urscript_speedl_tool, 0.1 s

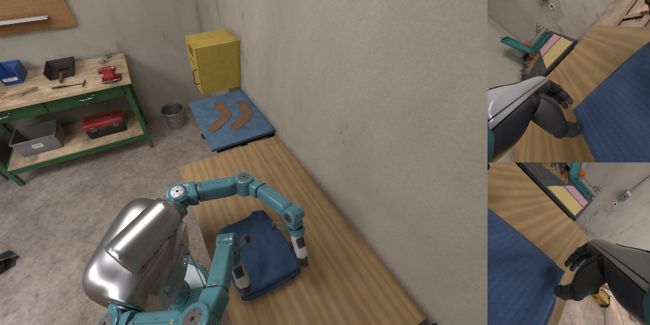R -24 1011 252, -2 100 4, 40 5 -91, 44, tips 15 17 124, 21 76 125, 4 76 125. L 208 1014 356, -2 100 4, -40 -5 92, 44, tips 15 -18 124, 21 -76 126, 4 -76 125. Base. Camera 1924, -1 75 67, 100 2 0

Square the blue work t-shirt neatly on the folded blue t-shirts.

speedl(in_tool([0.007, 0.000, 0.075, -0.11, 0.04, 0.03]), a=5) # right
rq_move(138) # right
set_thumb([0.000, 0.000, 0.000]) # right
set_index([0.000, 0.000, 0.000]) # right
set_middle([0.000, 0.000, 0.000]) # right
speedl(in_tool([0.000, -0.002, 0.072, 0.00, 0.00, 0.00]), a=5) # left
rq_move(140) # left
set_thumb([0.000, 0.000, 0.000]) # left
set_index([0.000, 0.000, 0.000]) # left
set_middle([0.000, 0.000, 0.000]) # left
set_base([0.000, 0.000, 0.00])
